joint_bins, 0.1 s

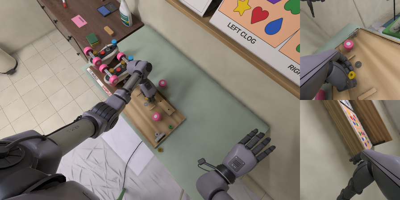R joints -26 0 136 123 21 -151, 444 -255 299, 75 -49 -44, 58 16 80, 96, tips 15 -12 123, 26 105 124, 5 106 125, -16 106 122, -40 102 103. L joints 29 6 54 40 -96 -109, 486 231 23, 0 0 -100, 26 97 0, 25, tips 15 -27 124, 22 -66 125, 5 -66 125, -11 -40 67, -27 -38 60. Torso joints 602. Base. Head 33 69. Camera 207 30 869, 30 20 -93, 54 -84 0

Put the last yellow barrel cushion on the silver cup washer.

128 128 128 128 128 128 255 128 128 128 128 128 128 128 128 128 128 128 128 128 128 128 128 128 128 128 128 128 47 128 126 128 128 129 128 128 129 128 128 128 128 128 128 128 128 128 128 128 128 128
